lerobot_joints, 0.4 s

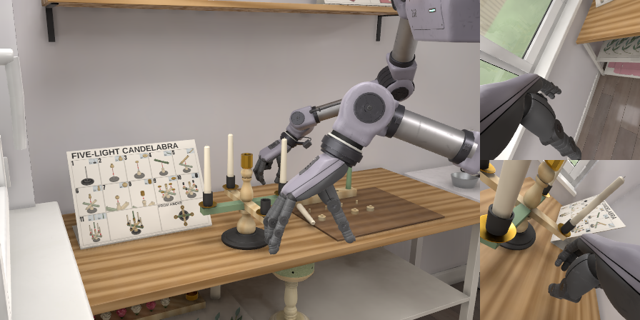R joints -11 37 79 60 -35 -41, 387 -511 139, 6 -9 -99, 95 32 3, 34, tips 15 23 125, 23 71 125, 5 72 125, -11 40 65, -27 38 59. L joints -22 10 132 0 -82 0, 318 326 304, -15 17 -97, -99 4 16, 96, tips 15 12 123, 26 -105 124, 5 -106 125, -16 -106 122, -40 -102 103. Torso joints 790. Base. Camera 384 1023 618, 7 -96 -26, -100 -7 0
{"right_j1.pos": -10.9, "right_j2.pos": 37.2, "right_j3.pos": 79.0, "right_j4.pos": 59.6, "right_j5.pos": -34.7, "right_j6.pos": -41.0, "right_grip.pos": 35, "right_thumb_x.pos": 14.7, "right_thumb_y.pos": 22.5, "right_thumb_z.pos": 124.8, "right_index_x.pos": 22.7, "right_index_y.pos": 71.4, "right_index_z.pos": 125.2, "right_middle_x.pos": 5.0, "right_middle_y.pos": 71.5, "right_middle_z.pos": 125.2, "right_ring_x.pos": -11.3, "right_ring_y.pos": 40.4, "right_ring_z.pos": 65.5, "right_little_x.pos": -27.1, "right_little_y.pos": 37.9, "right_little_z.pos": 59.1, "left_j1.pos": -22.1, "left_j2.pos": 10.1, "left_j3.pos": 132.2, "left_j4.pos": 0.2, "left_j5.pos": -82.0, "left_j6.pos": 0.2, "left_grip.pos": 100, "left_thumb_x.pos": 15.0, "left_thumb_y.pos": 12.0, "left_thumb_z.pos": 123.1, "left_index_x.pos": 25.9, "left_index_y.pos": -105.4, "left_index_z.pos": 124.4, "left_middle_x.pos": 5.0, "left_middle_y.pos": -106.2, "left_middle_z.pos": 125.3, "left_ring_x.pos": -16.1, "left_ring_y.pos": -106.3, "left_ring_z.pos": 121.7, "left_little_x.pos": -39.7, "left_little_y.pos": -102.0, "left_little_z.pos": 103.2, "t1.pos": 790.3, "forward.pos": 0.0, "left.pos": 0.0, "turn_left.pos": 0.0}

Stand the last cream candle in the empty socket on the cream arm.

{"right_j1.pos": -21.0, "right_j2.pos": 34.9, "right_j3.pos": 76.2, "right_j4.pos": 63.8, "right_j5.pos": -23.3, "right_j6.pos": -46.9, "right_grip.pos": 36, "right_thumb_x.pos": 14.8, "right_thumb_y.pos": 22.5, "right_thumb_z.pos": 124.8, "right_index_x.pos": 22.6, "right_index_y.pos": 71.5, "right_index_z.pos": 125.1, "right_middle_x.pos": 5.0, "right_middle_y.pos": 71.6, "right_middle_z.pos": 125.2, "right_ring_x.pos": -11.5, "right_ring_y.pos": 40.4, "right_ring_z.pos": 65.6, "right_little_x.pos": -27.3, "right_little_y.pos": 37.9, "right_little_z.pos": 58.6, "left_j1.pos": -22.0, "left_j2.pos": 10.0, "left_j3.pos": 132.2, "left_j4.pos": 0.2, "left_j5.pos": -82.0, "left_j6.pos": 0.1, "left_grip.pos": 100, "left_thumb_x.pos": 15.0, "left_thumb_y.pos": 12.0, "left_thumb_z.pos": 123.1, "left_index_x.pos": 25.9, "left_index_y.pos": -105.4, "left_index_z.pos": 124.4, "left_middle_x.pos": 5.0, "left_middle_y.pos": -106.2, "left_middle_z.pos": 125.3, "left_ring_x.pos": -16.1, "left_ring_y.pos": -106.3, "left_ring_z.pos": 121.7, "left_little_x.pos": -39.7, "left_little_y.pos": -102.0, "left_little_z.pos": 103.2, "t1.pos": 790.3, "forward.pos": -0.1, "left.pos": -0.1, "turn_left.pos": 0.0}
